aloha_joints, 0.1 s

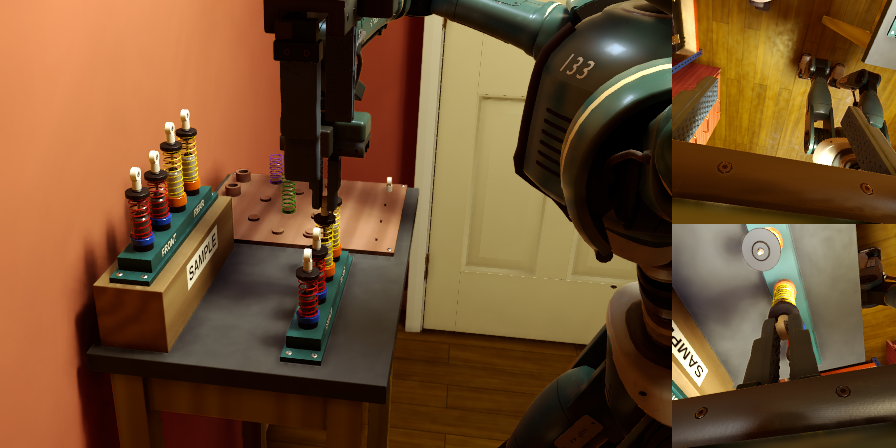R joints 104 29 -101 109 -80 82 -10, 405 -76 140, 1 -1 -100, -100 3 -1, 10. L joints 1 121 31 104 130 -108 29, 316 366 388, 0 0 -100, 0 -100 0, 110. Torso joints 405. Base. Camera 218 835 547, 17 -89 -43, -98 -19 1
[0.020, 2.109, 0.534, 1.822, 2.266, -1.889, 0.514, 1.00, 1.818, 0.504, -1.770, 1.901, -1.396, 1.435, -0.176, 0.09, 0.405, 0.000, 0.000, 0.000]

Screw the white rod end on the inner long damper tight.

[0.020, 2.109, 0.534, 1.822, 2.266, -1.888, 0.514, 1.00, 1.818, 0.503, -1.770, 1.900, -1.396, 1.434, -0.171, 0.00, 0.405, 0.000, 0.000, 0.000]
